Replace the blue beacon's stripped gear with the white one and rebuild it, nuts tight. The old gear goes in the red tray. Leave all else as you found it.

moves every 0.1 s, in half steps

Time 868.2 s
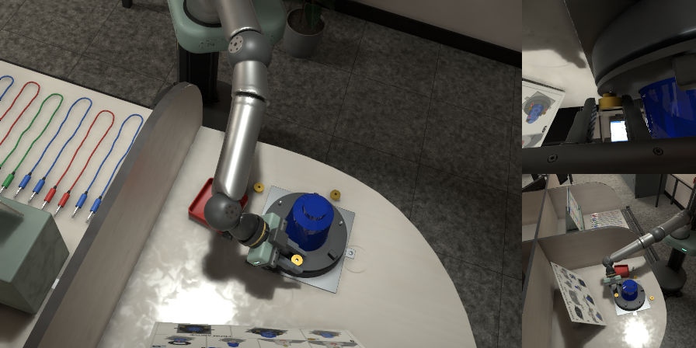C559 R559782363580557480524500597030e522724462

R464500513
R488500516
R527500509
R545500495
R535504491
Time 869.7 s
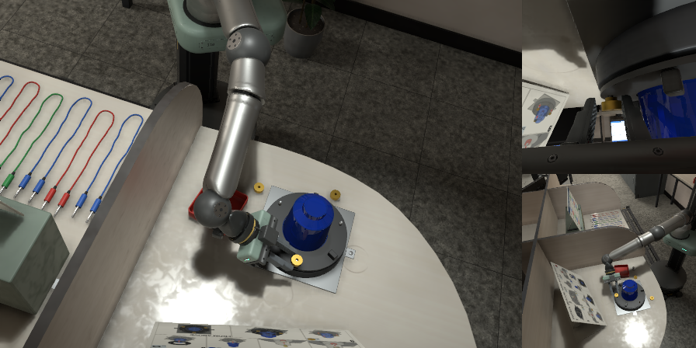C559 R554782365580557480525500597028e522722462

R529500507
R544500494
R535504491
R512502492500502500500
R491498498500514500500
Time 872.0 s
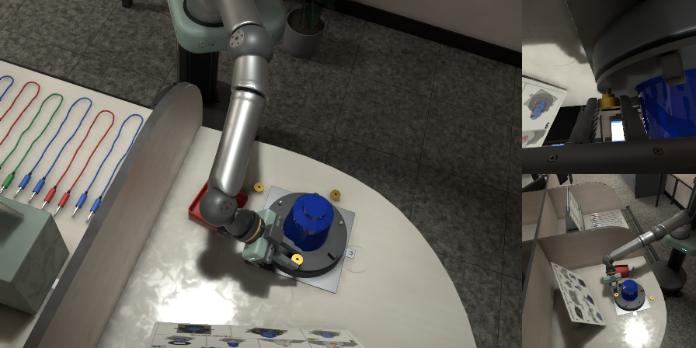C559 R558780364579557479525500597025e523721462

hold
hold
R500486500500502500500
R497474497500504500500
R488476486500510500500
R479488473500516500500e499500499
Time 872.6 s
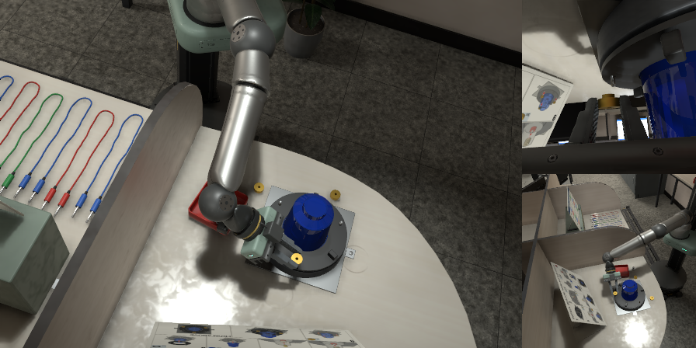C559 R556776362578557475531500595025e524718463

R470508462500518500500
R467530456500520500500
R465548458500520500500
R474558466500516500500
R485552478499512499500
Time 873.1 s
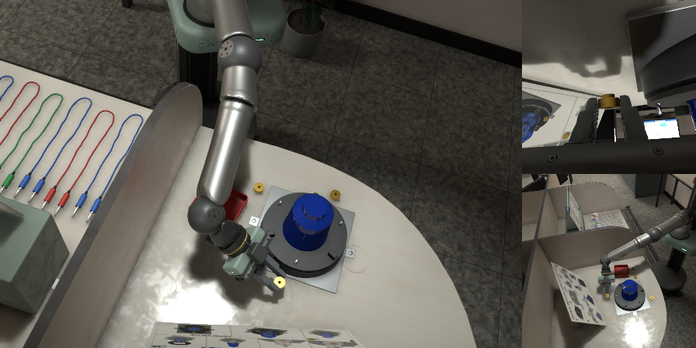C559 R548787352573558463546500589025e518727460

R491540489499510499500
R497528497500506500500
R499522499
hold
R500502500
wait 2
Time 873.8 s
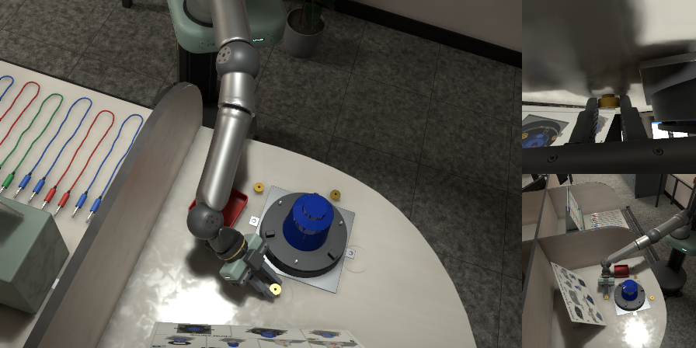C559 R547793351571557460549500587025e517731460

R501500501500500500510
R500500500500500500509
R500500500
hold
R500482500501502501500
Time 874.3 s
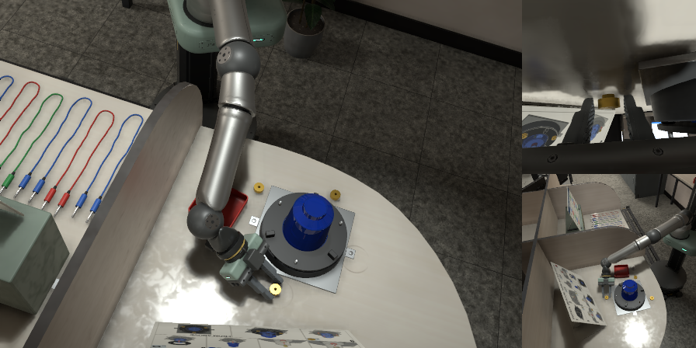C559 R547793351571558460549500587034e517731460

R499450501503506506500
R503422506503512508500e546428518
R505410510506516511500e554418527
R508406518509518514500e558416537
R513408528511522515500e564416545
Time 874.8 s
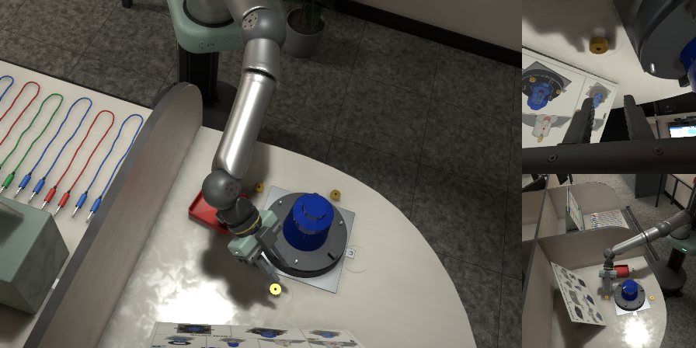C559 R548770354559566454561500579034e529712466

R522416539513524515500e569422555
R526424548515526516500e571430562
R530438557516526518500e570442566
R534454563518526516500e570458566
R534468563519528515500
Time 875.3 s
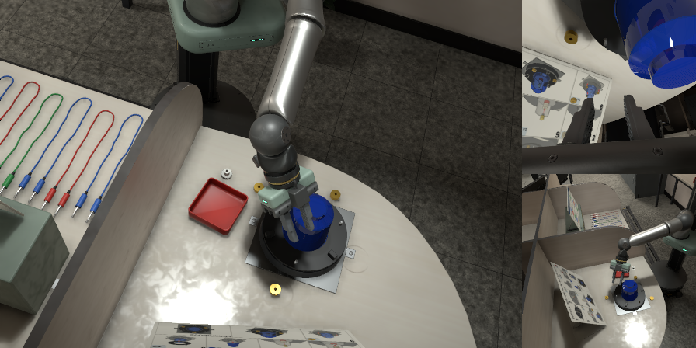C559 R556752369537580453579500562034e548694483

R534478563521528516500
R530488559522528515500
R528498552522528512500
R520502543522528512500
R513504531522526512500
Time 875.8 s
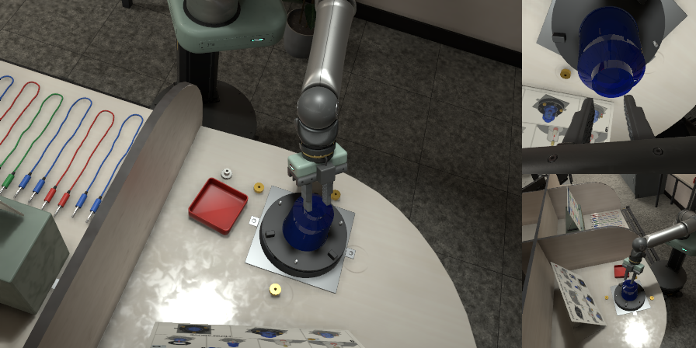C559 R563750384515592463592500538034e561693495

R505504518516520509500
R502504507507510504500
hold
R499500499
hold
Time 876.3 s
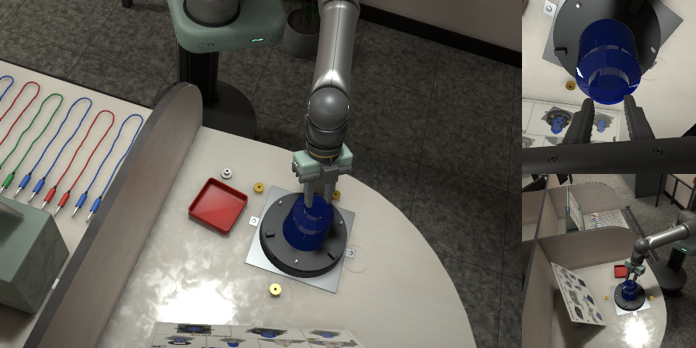C559 R563750385510594467595501531034e562695495

R500498500500500500536
hold
hold
hold
R500512500
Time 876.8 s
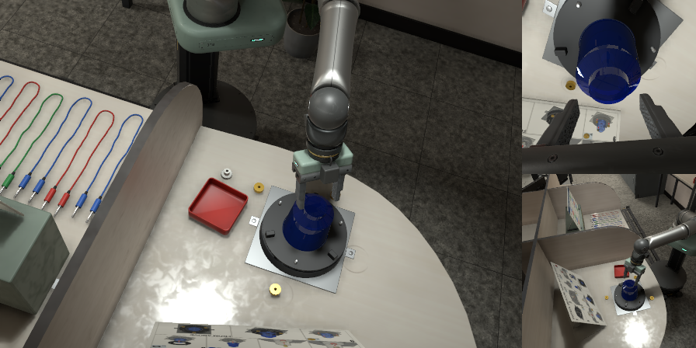C559 R563750385510594467595501531070e562695495

R500530500501498499500e507516498
R500536500
R500530500
R501520501
hold
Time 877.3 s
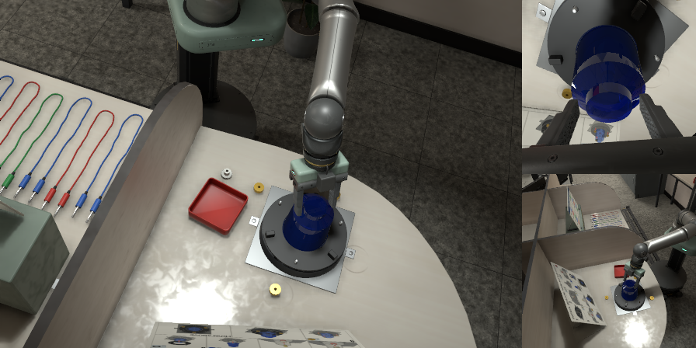C559 R564758385511594468595500532070e563698494

hold
hold
R499500499500500500460
R500500500500500500460
R500500500500500500460
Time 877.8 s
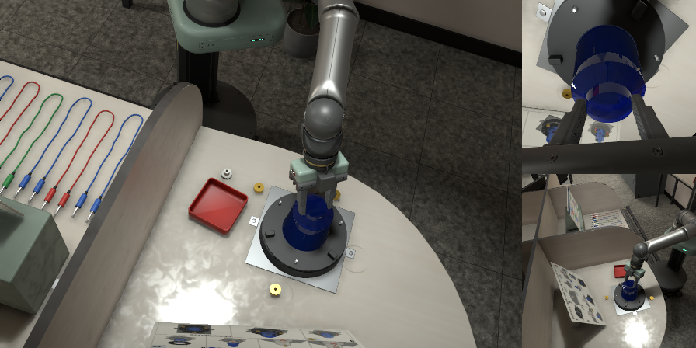C559 R564758385511594468595500532052e563698494

R500500500500500500490
R500500500500500500490
R500500500500500500490
R500486500
R500462500
R500434500
R500414500e485476502
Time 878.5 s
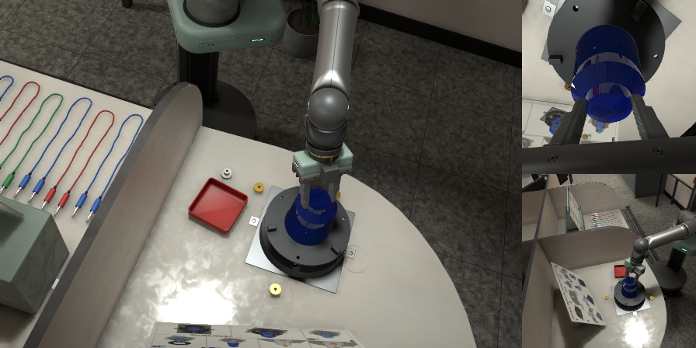C559 R564747385511594468595500532052e561695494

R499406499
R496408499
R480418492499500499500
R455438481
R433462469
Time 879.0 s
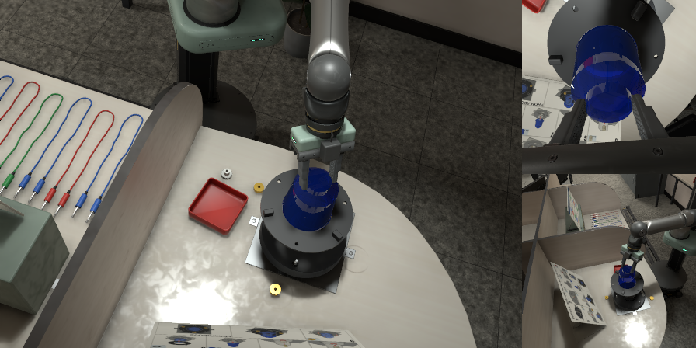C559 R557726382511594468595500532052e553688491

R420484466e456504463
R416500464
R416512464
R418518466
R419524467
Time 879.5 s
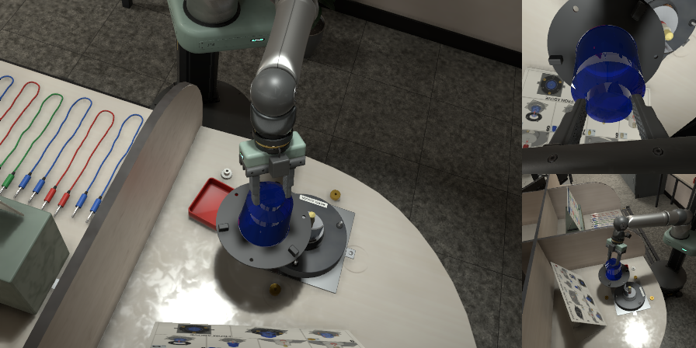C559 R533728372511594468595500532052e539690480

R423532468e460524467
R426538468
R429544468
R429548471
R435556473
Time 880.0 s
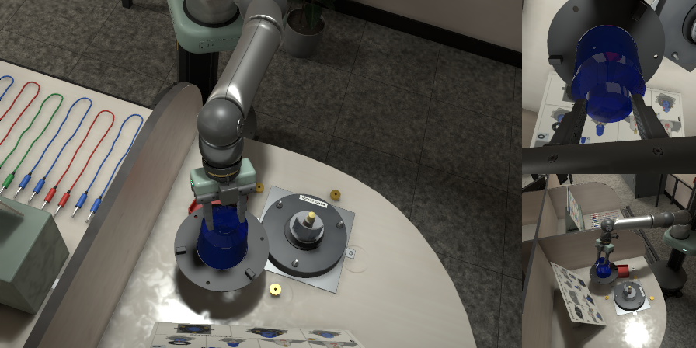C559 R513741363511594468595500532052e527697471

R442564477
R451570480
R462574485e488540481
R474568490
R486556495
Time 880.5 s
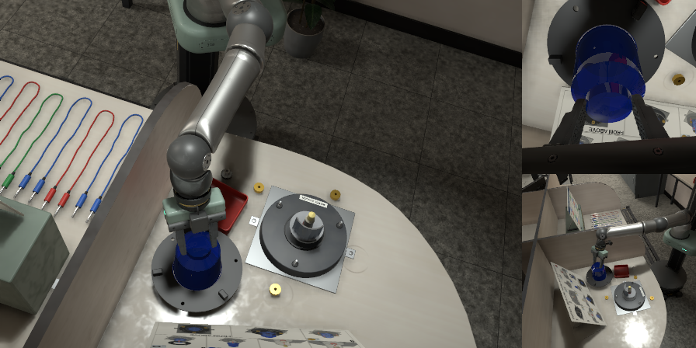C559 R502761359511594468595500532052e521707465

R493540499
R499526501
R501516501
hold
hold
R500502500500500500518
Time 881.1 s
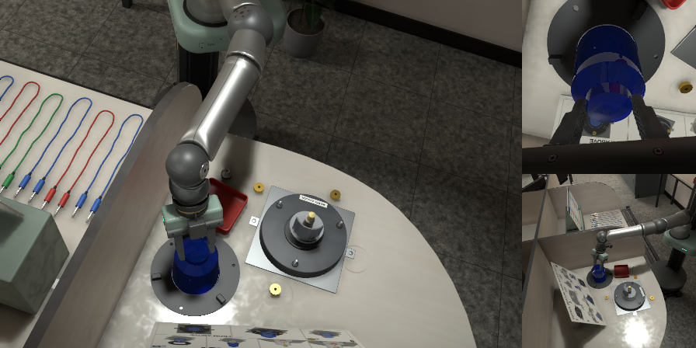C559 R502766359511594468595500532052e522709464

hold
hold
hold
R501496501500502500500
R509472505504510501500
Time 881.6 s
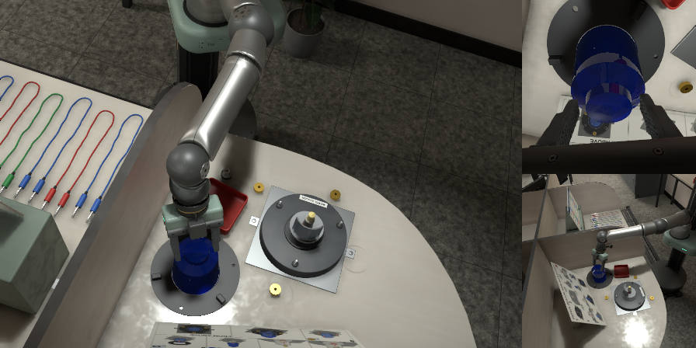C559 R502765359511594468595500530070e522709465

R522448512509516502500
R551450522513520504500
R578466533516524503500
R592482538514524502500e558498523
R593494541511522502500e563502522
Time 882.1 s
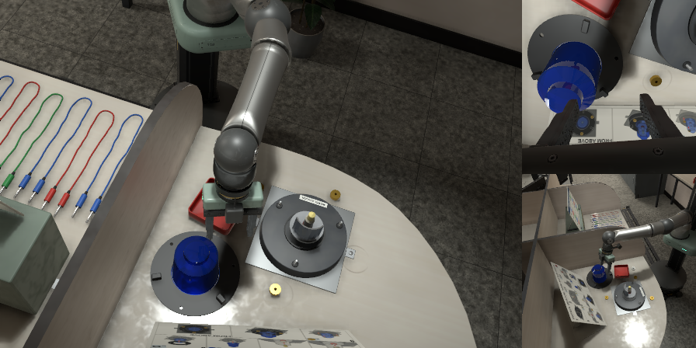C559 R521755367503598478600500510070e530706468

R595504541511520502500e559504524
R595506541511518499500e552504523
R594510539511518499500e545508522
R594514539511518499500e541512518
R595518541511520499500
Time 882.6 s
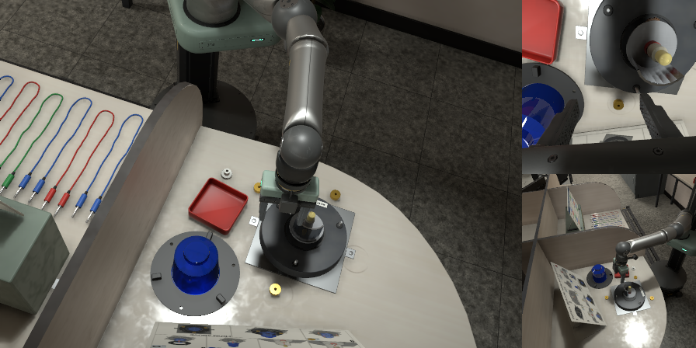C559 R547758378499599488600500491070e545708475

R592518538513522498500
R580516534515526498500
R559512527517526496500
R532508515511516497500
hold
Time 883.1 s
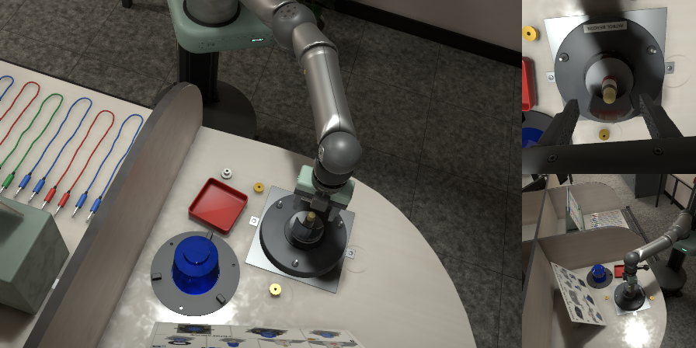C559 R563761385500600500596500472070e546713474

hold
hold
hold
hold
R500526497500502500462
R500550497
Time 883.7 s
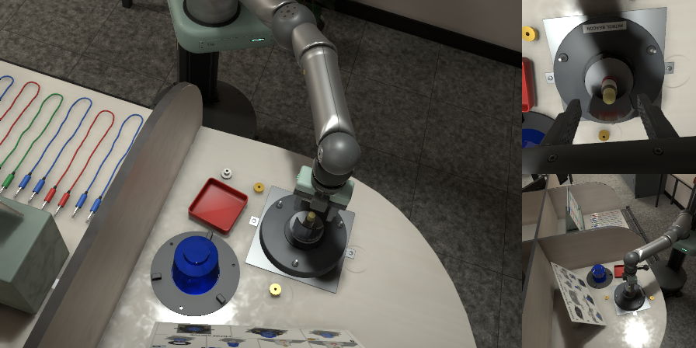C559 R563763385500600500596500472049e546713474

R501554499
R501544501
R500534500
R500522500
R499510499
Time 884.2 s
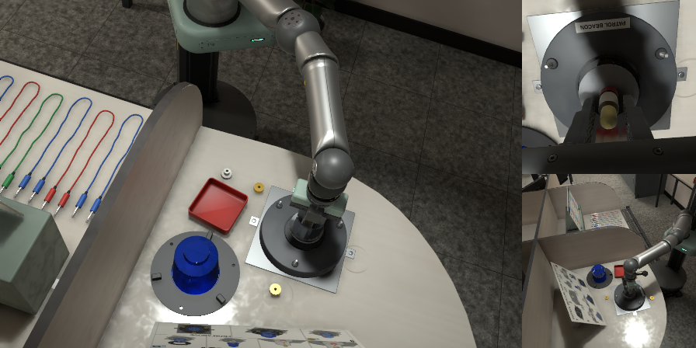C559 R563775385500600500596500471032e549717474

R500504500
hold
hold
R500498500500500500468
hold
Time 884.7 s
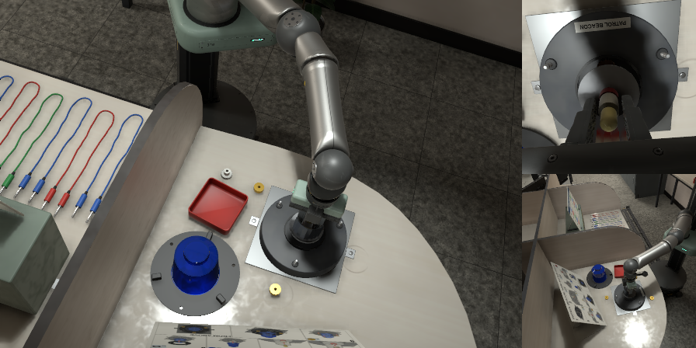C559 R563775385500600500596500471021e549718474

hold
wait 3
R500496500
R500484500e499500499
R500468500
R499456510
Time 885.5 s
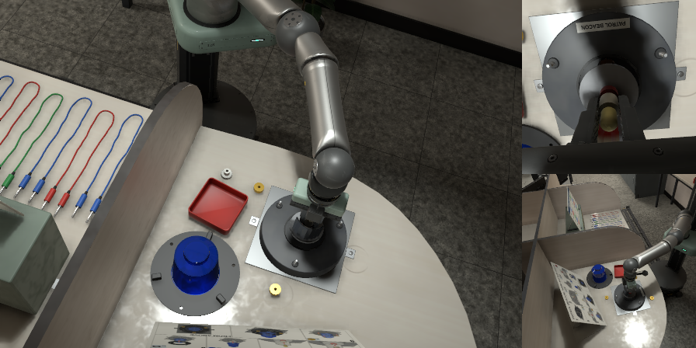C559 R563771385500600500596500471021e549718474

R500458521
R501496541
R496522558
R496544567e571488567
R495562563e561504558
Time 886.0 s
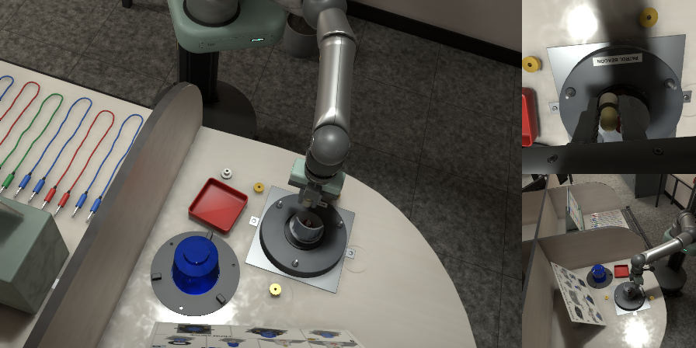C559 R563775399501600500596499471021e563710488

R496560543e539512538
R497548524
R499536510
R502522504
R501510501
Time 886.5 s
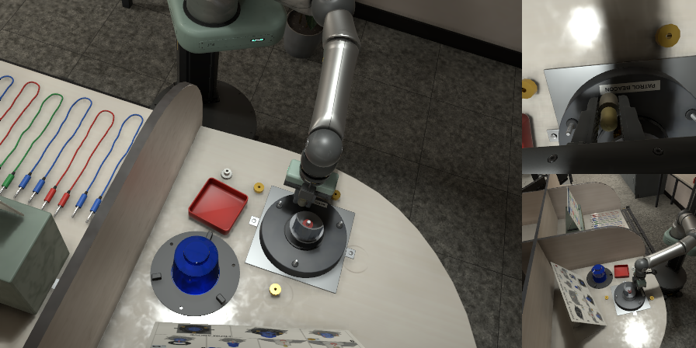C559 R562786404500600500596500471021e569713493

R500504500
hold
hold
R500500500500500500540
R500500500500500500540
R500500500500500500540
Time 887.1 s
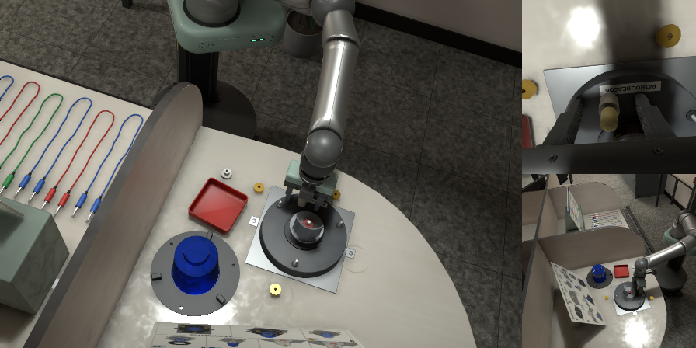C559 R562786404500600500596500471062e569713493

R500500500500500500534
hold
hold
R501484499500496500500
R500454497500488500500
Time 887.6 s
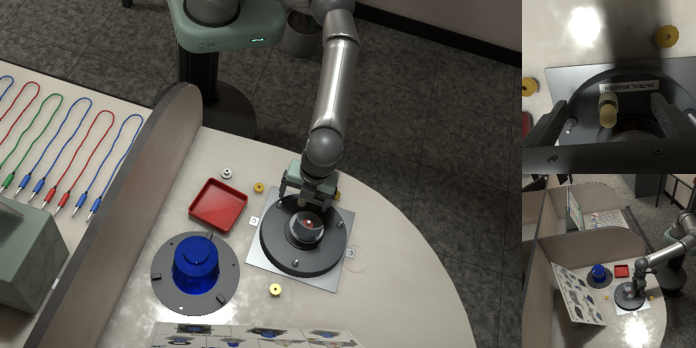C559 R562783404500600500597500474095e569712493

R500434492500478500500e487472499
R501432484500470500500e483476492
R500440479500466500500e477480484
R499450472500466500500
R503462467500466500500
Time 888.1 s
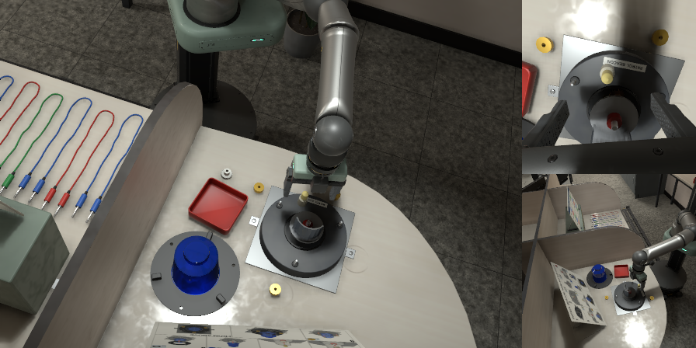C559 R563766398500600500600500504095e563706490

R501472463500466500500
R504482463500468500500
R502490462500468500500
R501494466500466500500
R501498469500466497500
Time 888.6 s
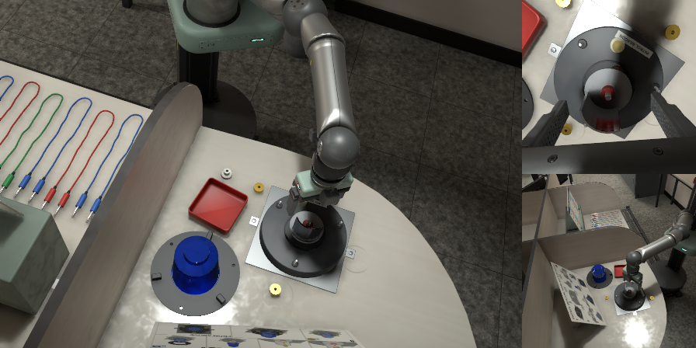C559 R563762388499600500593500536095e551709478

R503500476500466497500
R501500484500466500500
R501500493500474500500
R501502496
hold
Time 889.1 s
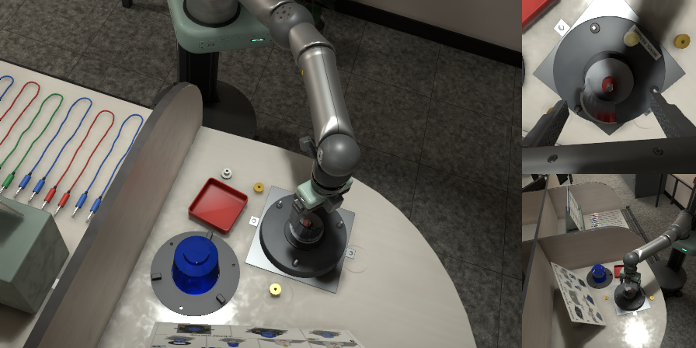C559 R563763385500600500583500555095e544712473

hold
hold
R501534501
R501568501e529524513
R501574501e527532511
R500562500e516524506
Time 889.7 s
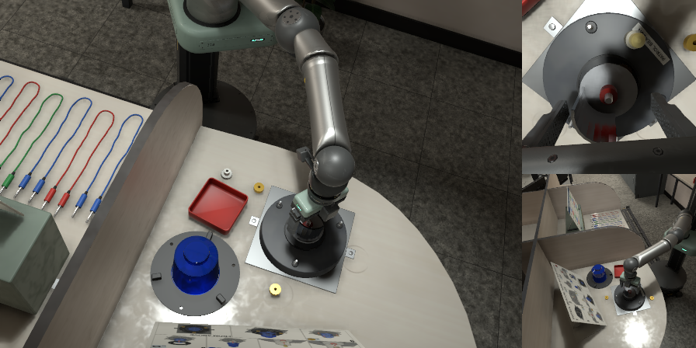C559 R564774385500600500583500555095e549717474

R500546500e509516505
R500532500
R500516500
hold
hold
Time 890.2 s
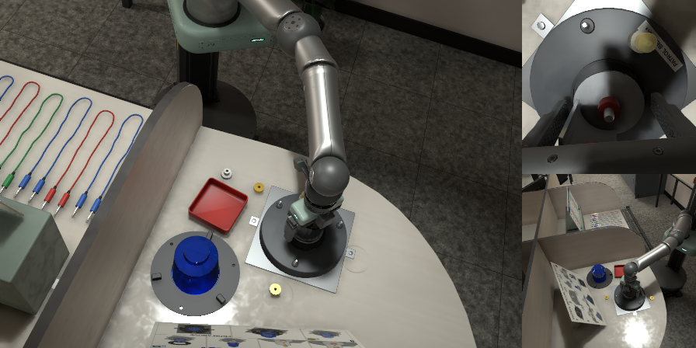C559 R564782385500600500584500555095e550719474

hold
R500498500500498500460
R500498500500498500460
R500500500500500500460
R500500500499500501490
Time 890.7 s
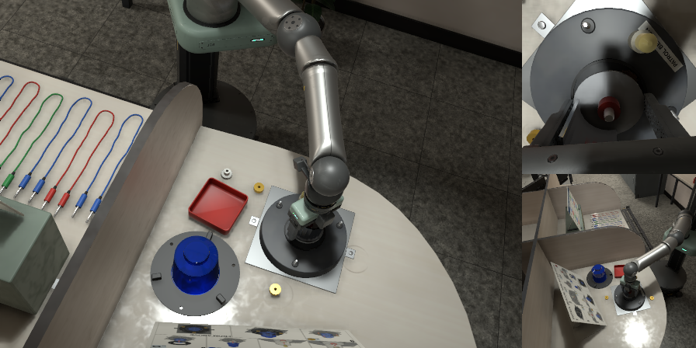C559 R564782385500600500583500555079e550719474

R500500500499500501490
R500500500500500500490
R500486500
R500462500
R500446500
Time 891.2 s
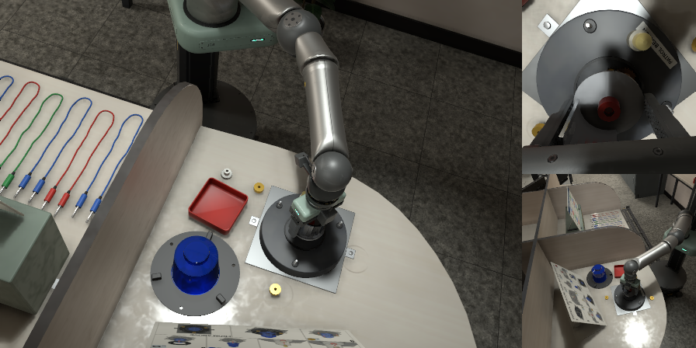C559 R564776385500600500583500556079e550717475

R500446500
R500452500
R497458500
R487468502
R469476504
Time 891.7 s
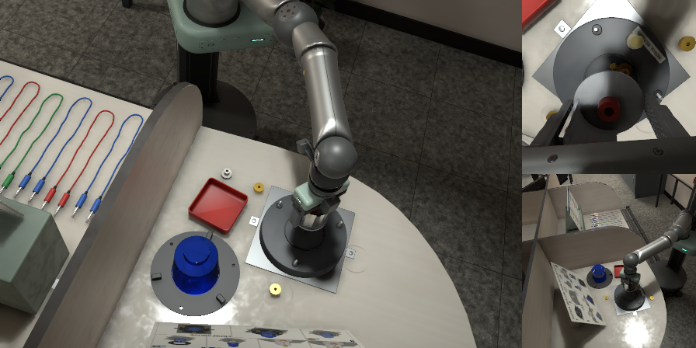C559 R561765386500600500583500556079e547712474

R454492506e515480516
R442516507e518488516
R441538506e515498511
R448554504
R462558503
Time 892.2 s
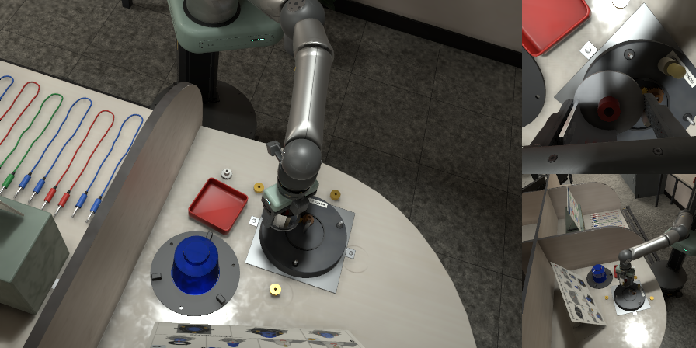C559 R547773387500600500583500556079e550710477

R478552504
R490540502
R497528500
R499516499
R500506500
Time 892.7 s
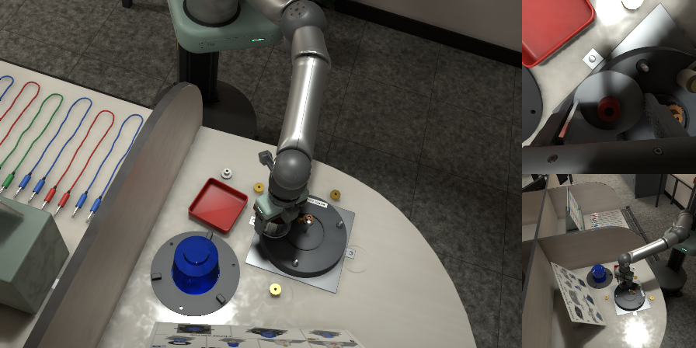C559 R545782387500600500583500556079e551713477

hold
hold
R500502500500500500516
hold
R500500500
hold
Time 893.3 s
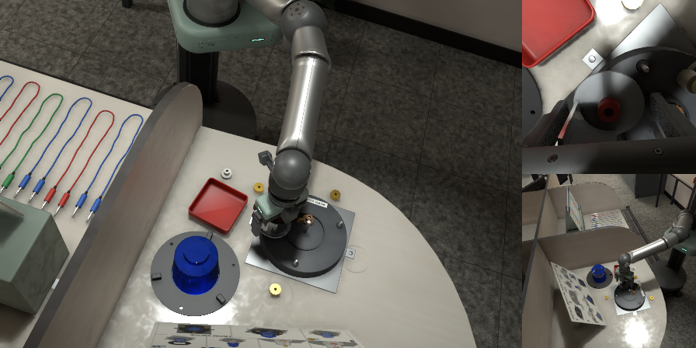C559 R545782387500600500583500556095e551713477

R500482500500502500500
R501454501e499484504
R501430501500504500500e495474506
R504418501500506500500e489468503
R507410501500506500500e485466502
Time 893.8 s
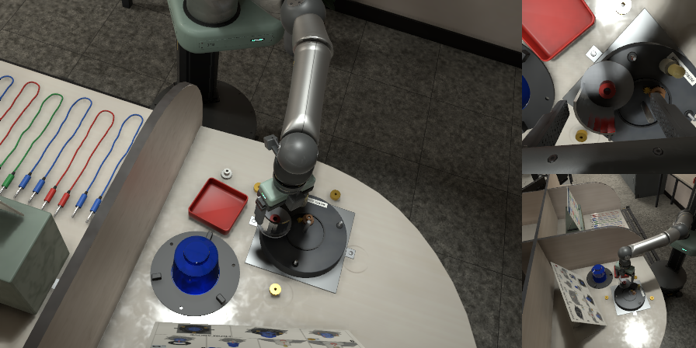C559 R545765388500600500585500552095e550707478

R511410502500508500500e483468501
R526426507500514500500e492476503
R546452512500518500500
R559494513500520500500
R554540512500518500500
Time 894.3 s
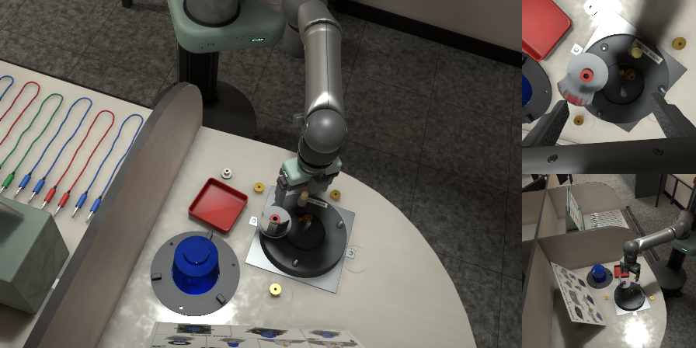C559 R556754390500600499592500539095e550702480

R547572510501516499500
R540582509501516499500
R531582507500514500500e530540511
R524580506500514500500e526542507
R513560504500512500500e516530503
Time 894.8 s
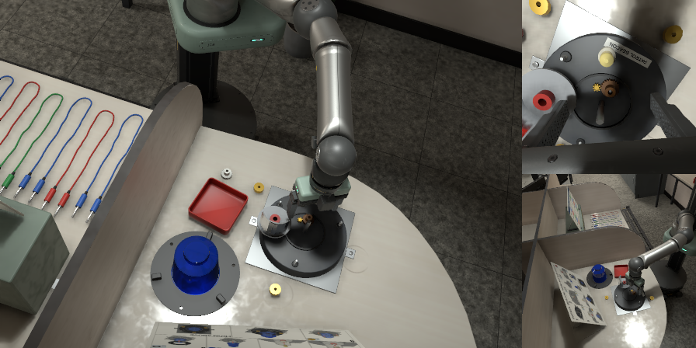C559 R565776392500600500597500525095e558712482

R504528501
hold
hold
hold
R500500500500500500460
R500500500500500500460
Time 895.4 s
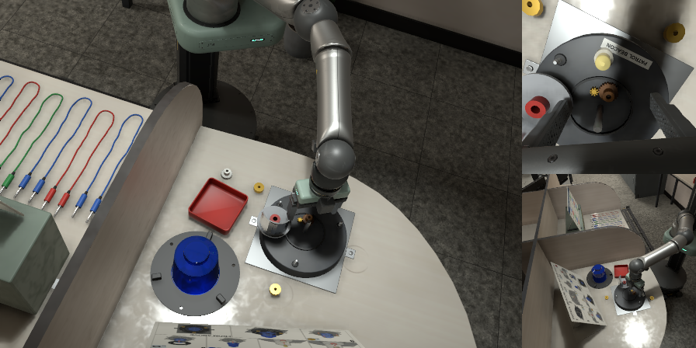C559 R566777392500600500597500524080e559714482

R500500500500500500460
R500500500500500500473
hold
hold
R500510500
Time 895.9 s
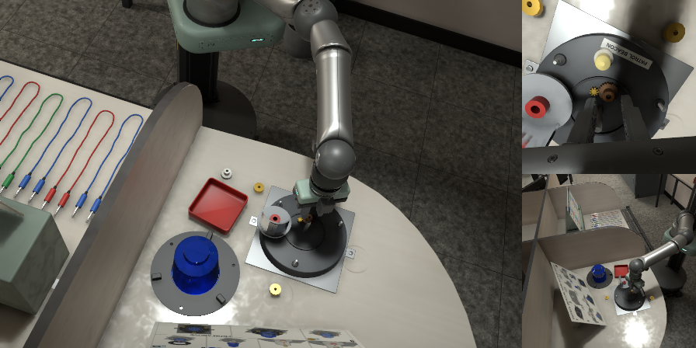C559 R566777392500600500597500524028e559714482

R500526500
R500534500
R500528500
R500518500
hold
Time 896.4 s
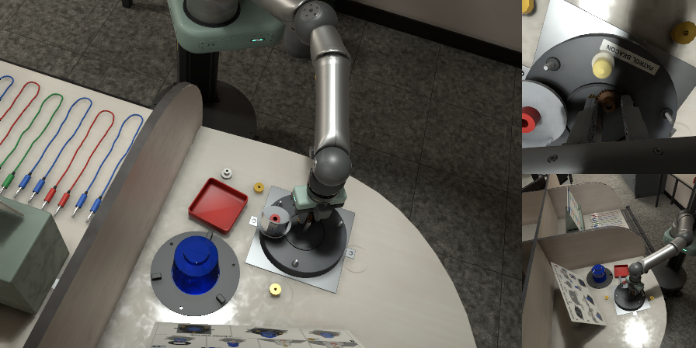C559 R566784392500600500597500524028e559717482

hold
hold
R500500500500502500472
hold
hold
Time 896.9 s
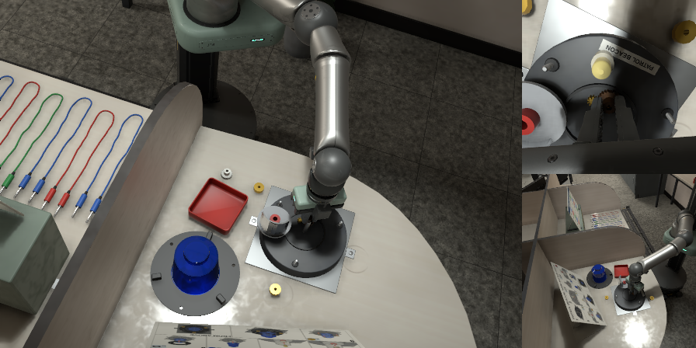C559 R566784392500600500597500523013e559717482

hold
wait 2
R500490500
R500476500
R500464500
R499464499
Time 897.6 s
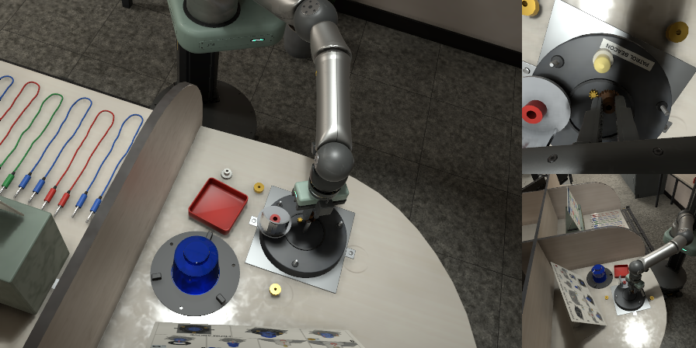C559 R566779392500600500597500523013e559714482

R489462501
R478458504e499478507
R458460508e501474511
R431476510e499472510
R413492513e498472511
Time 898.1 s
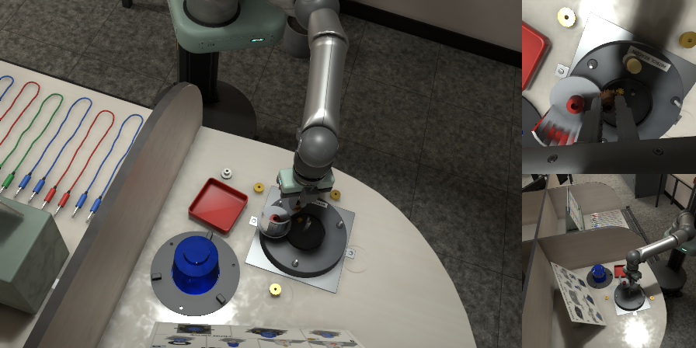C559 R553770394500600500597500523013e558707484

R409506514e496480507
R409518514e494490500
R407528513
R409532514
R410536516
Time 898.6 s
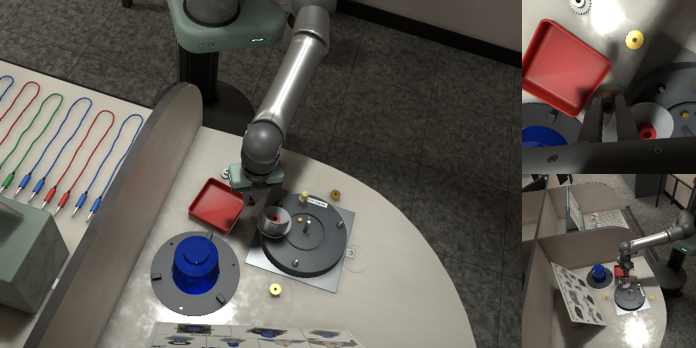C559 R528777398500600500597500523013e555704484

R416536513e484506485
R420538511e484512482
R441530509e485508487
R473514506e494502495
R496502502
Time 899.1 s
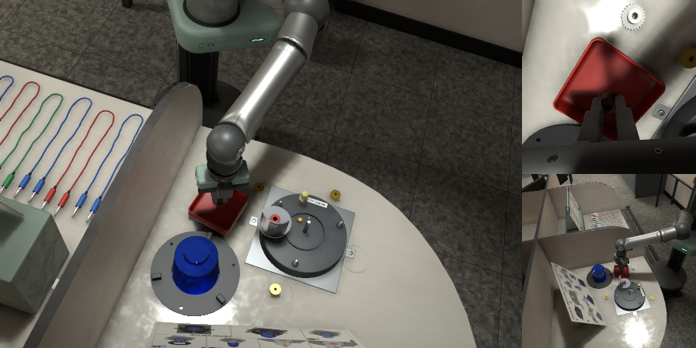C559 R513784401500600500597500523013e551705480

hold
hold
R500516500
R500532500
R500534500
